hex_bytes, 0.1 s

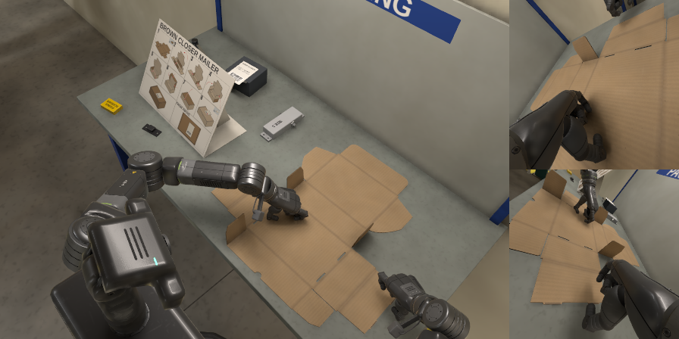R 353 1072 378, -3 100 8, -31 -9 95, 28, tips 16 17 107, 16 77 108, 6 44 75, -10 40 67, -21 39 59. L 100 1108 638, 0 100 0, -100 0 2, 28, tips 16 -17 107, 16 -77 107, 6 -44 74, -10 -40 66, -21 -39 59. Base. Camera 1107, 0 80 60, 100 0 0

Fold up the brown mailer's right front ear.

7F77EE8187FF7FE7F7B44800800800800800800800800800800800800800800800800800800800800800B33800800800800800800800800800800800800800800800800800800
